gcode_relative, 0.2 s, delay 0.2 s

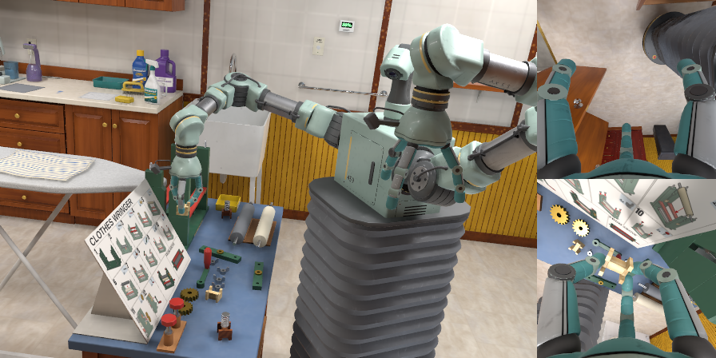R 512 -279 226, 0 0 -100, -42 -91 0, 31, tips 0 -42 148, 13 7 147, -11 8 147. L 271 409 528, 0 0 -100, 0 -100 0, 142, tips 0 82 147, 71 -41 147, -71 -41 147. Base. Camera 848 1089 840, -38 -86 -35, -93 37 9

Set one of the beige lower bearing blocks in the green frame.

T1 G91 G1 X1.7 Y-49.7 Z25.4 A-0.1 B0.3 C-0.7 S15.6
T2 G91 G1 X0.0 Y-0.3 Z0.1
